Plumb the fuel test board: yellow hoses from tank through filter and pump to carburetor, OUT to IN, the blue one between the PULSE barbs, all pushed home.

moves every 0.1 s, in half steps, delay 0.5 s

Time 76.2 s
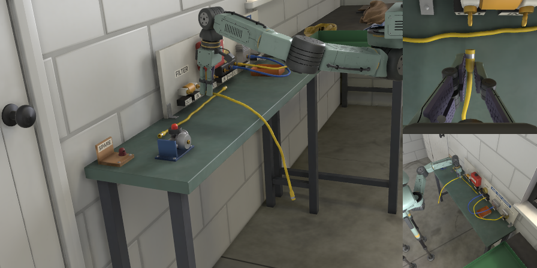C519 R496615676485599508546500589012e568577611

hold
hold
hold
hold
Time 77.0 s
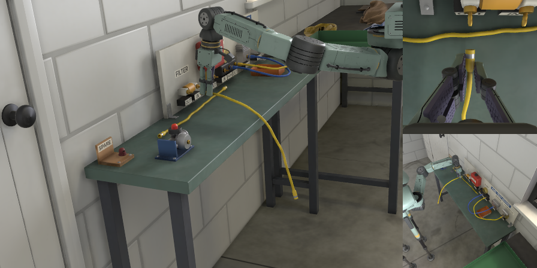C519 R496615676485599508546500589012e568577611

R473500514
R477500512
R479500511
R487500506
hold
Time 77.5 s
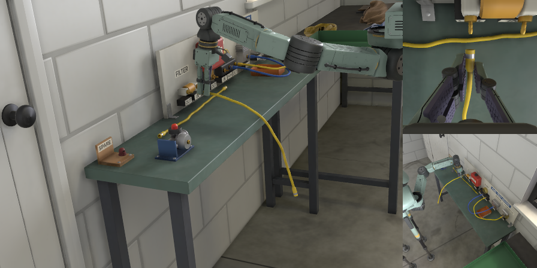C519 R492615679485599508546500589012e566578616

hold
hold
hold
hold
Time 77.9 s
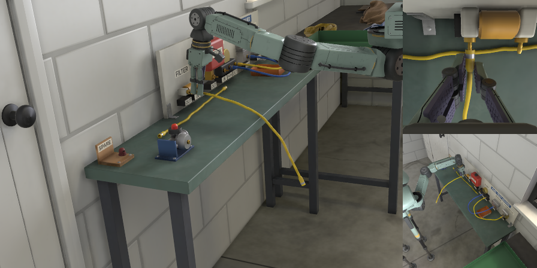C519 R488615681485599508546500589012e564578620

hold
R489500507
R479500511
R476500513
